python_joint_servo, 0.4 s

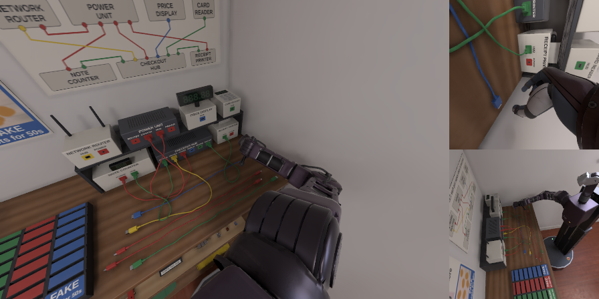R joints -23 53 21 101 6 -62 10, 345 -590 78, -19 -67 -72, 96 -27 0, 20, tips 12 16 104, 13 62 105, 5 37 63, -8 34 55, -18 33 50. Torso joints 699. Base. Head -52 45. Camera 100 -68 623, 44 -56 -71, -79 -61 0
arm.servo_j([-0.408, 0.918, 0.363, 1.758, 0.106, -1.074, 0.169])
arm.gripper.move(0.020)
arm.move_thumb(0.012, 0.016, 0.104)
arm.move_index(0.013, 0.062, 0.105)
arm.move_middle(0.005, 0.037, 0.063)
arm.move_ring(-0.008, 0.034, 0.055)
arm.move_little(-0.018, 0.033, 0.050)
torso.move(0.699)
base.move(0.000, 0.000, 0.000)
head.move(-0.908, 0.784)

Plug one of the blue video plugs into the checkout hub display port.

arm.servo_j([-0.386, 0.904, 0.366, 1.657, 0.066, -1.036, 0.185])
arm.gripper.move(0.021)
arm.move_thumb(0.012, 0.017, 0.104)
arm.move_index(0.013, 0.063, 0.105)
arm.move_ring(-0.008, 0.035, 0.055)
arm.move_little(-0.017, 0.033, 0.050)
head.move(-0.906, 0.784)
